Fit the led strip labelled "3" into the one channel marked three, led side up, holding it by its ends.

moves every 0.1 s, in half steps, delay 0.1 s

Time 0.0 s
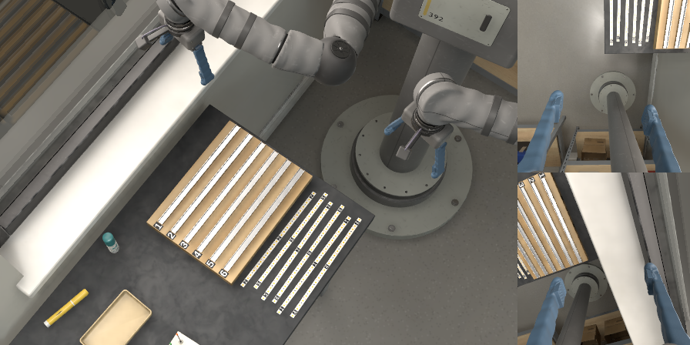C569 R458906474500600500431500573124e535862449 L583912421500600500431500573124e663844396

hold
Re497512500
Re492530499
Re484544499
Re483550500
R502506489498500504460e493554498 L497506500502500503460
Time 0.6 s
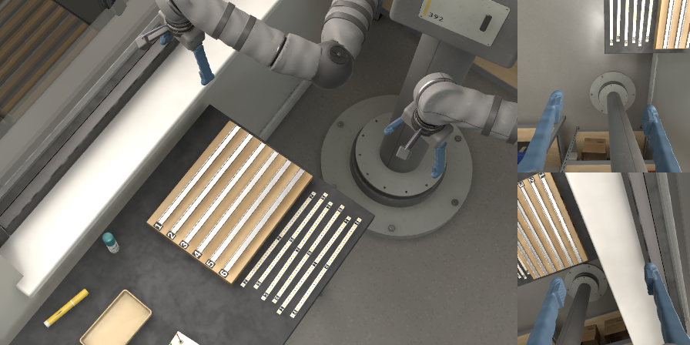C569 R458906474500600500431500573124e534866449 L583912421500600500431500573124e663844396

R507516470494498509460e511558492 L494516502504498509460
R514530439492498516460 L487532502509498518460
R521546412488498521460 L481548504512496529460
R527558390486500525460 L476558505515494536460
R531562382484500525460 L474564505514492542475
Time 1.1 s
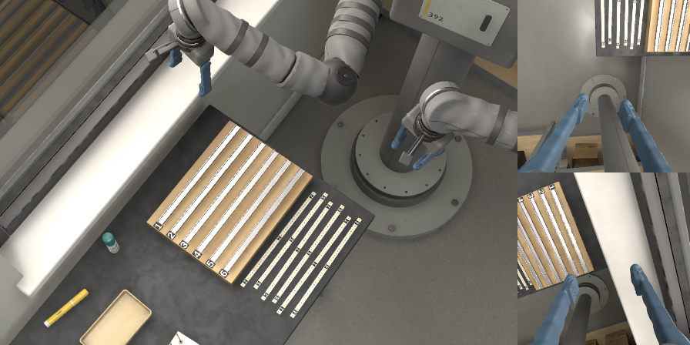C569 R459910465492600496431497572084e538881447 L581916421491600504431491572049e667850393

R534564379484502522500 L474564505514490545500
R537564380486502518460 L472566506514488545500
R538566381486502515464 L472564506514486545500
R541566384487502512500 L472564506514486545500
R542566386487502510500 L474564505514486545500
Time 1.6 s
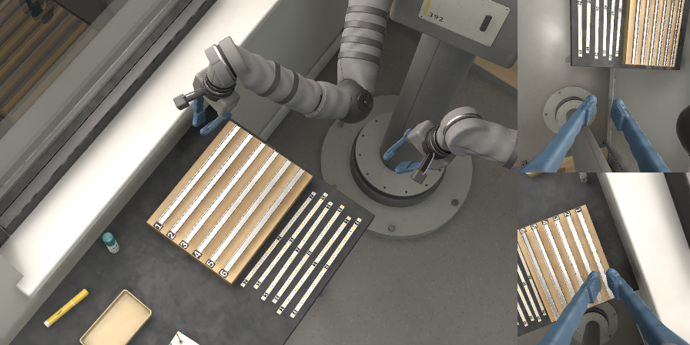C569 R467924438475596487433492574006e550909450 L575931422458590512433460563024e680871390

R542564386490502507500 L474564505514484545500
R542564386491500504500e476588558 L474566505514482545500
R545566386490500503500e468574557 L474566505515482544500
R546568388491498502500 L474566505517482542500
R547568387491496502500 L474566505518482541500
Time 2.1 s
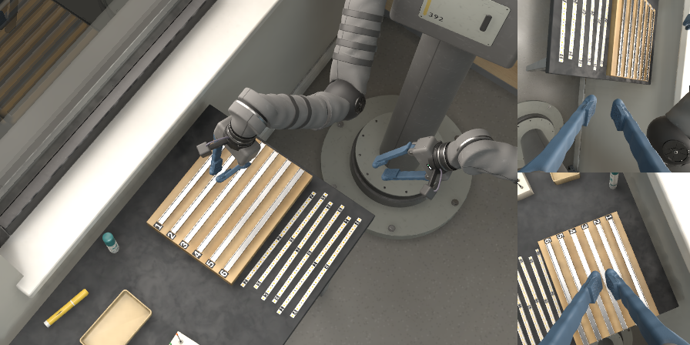C569 R475936416470594482434493575006e548930461 L569943423434573514442437552024e694894393

R546568385490494500500e484524522 L474568505518484541500
R545566384490494500500e502508506 L476570505520484540500
R544566382490490500500 L476570505523484540500
R543564380488488501500 L476572505524486539500
R543564380488484501500 L475570506526488538500
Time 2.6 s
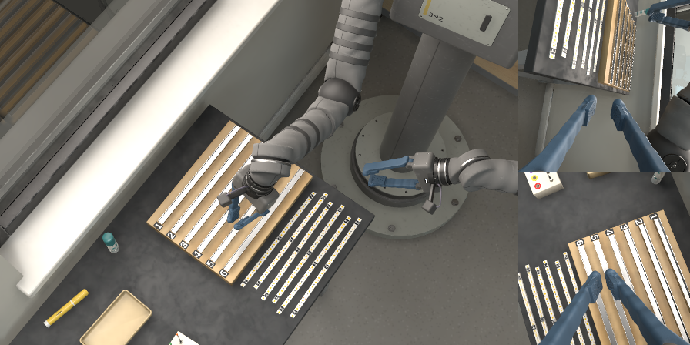C569 R485951392470593478432496573006e546934465 L564957424414549514458416535024e702916403

R543564380490482503500 L475570506526490535500
R541566382488482504500 L475568506526492535500
R541568382488480504500 L478566504525492534500
R538566391488482504500 L481560502521494532500
R530558407489484506500 L484550502518494527500
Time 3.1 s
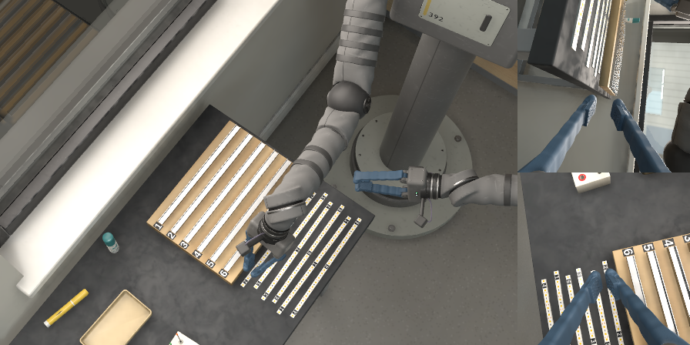C569 R495967365473591468422499563006e551928459 L558973426403520515482403513024e699927409

R522546429489488506500 L488538501513496520500
R514534449 L492526503511496514500
R508522467 L496516501
L498508501504498505500
hold
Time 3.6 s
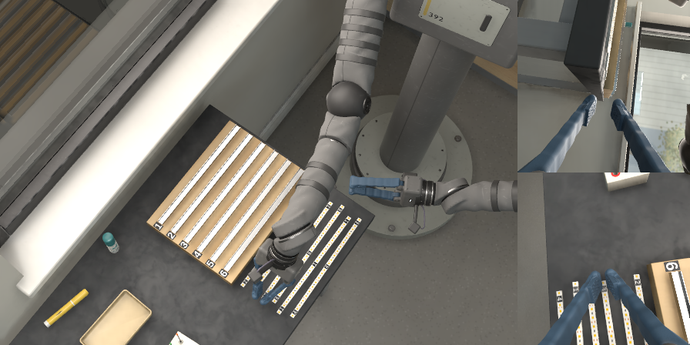C569 R500976353473589463419500558006e550920455 L556980426401507514494400504024e692932410

R498500497498498501500
hold
hold
R500508497
R500516497
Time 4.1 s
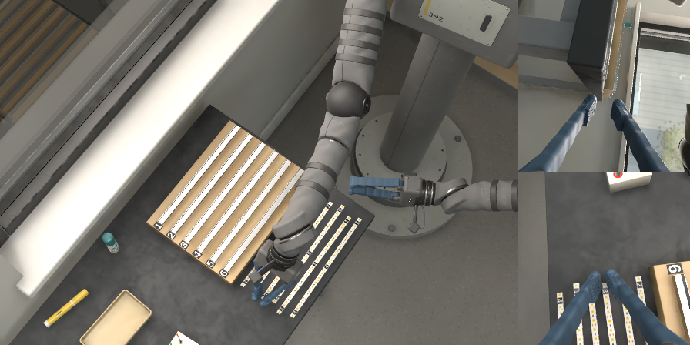C569 R499977352473588462418500557006e549920455 L556980426401506513494400504024e692933411

R502520499
R501518502
R505514506
R510508513e512530513
R519506526
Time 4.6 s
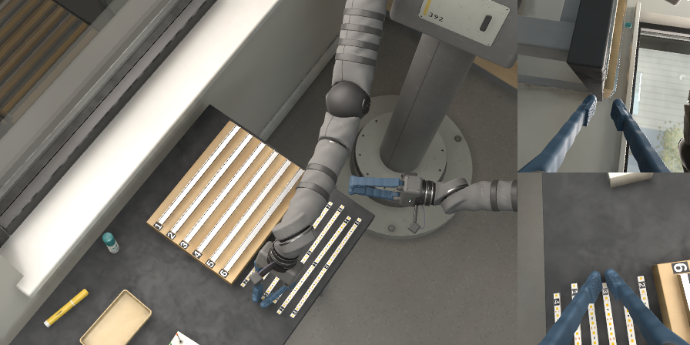C569 R500980353473588461418500557006e549920455 L556980426401506513494400504024e692933411

R526506538
R531504544e536566538
R533504548e528566544
R533504548e515564546
R535504546e508560547
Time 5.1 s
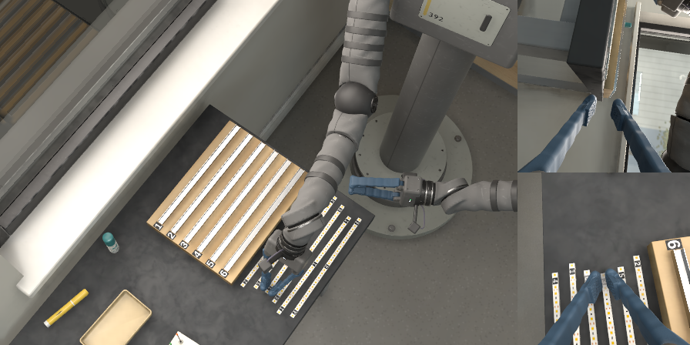C569 R505980359472588461418500557007e556931461 L556980426401506513494400504024e692933411

R535504546e509554546
R536504548e506550545
R534504549e502548546
R533506548e504544545
R533506548e508540541
